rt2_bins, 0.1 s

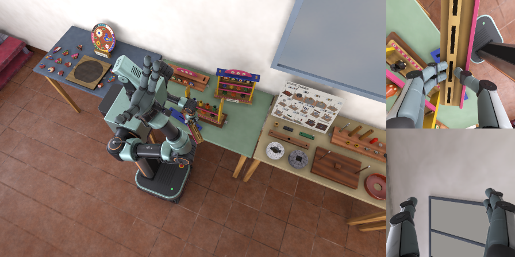R 319 -257 2088, 22 -31 93, 15 95 28, 126, tips 0 -75 146, 12 74 147, -12 74 147. L 218 261 931, 1 1 -100, -69 -72 -1, 11, tips 0 14 145, 12 -14 146, -12 -14 146. Base. Camera 565 -509 2553, -18 40 -90, 93 36 -3

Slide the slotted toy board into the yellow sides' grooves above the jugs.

0 127 127 128 128 128 128 0 128 128 128 128 128 128 128 128 128 128 128 128 128 128 128 255 128 128 128 128 128 128 128 128 128 111 125 134
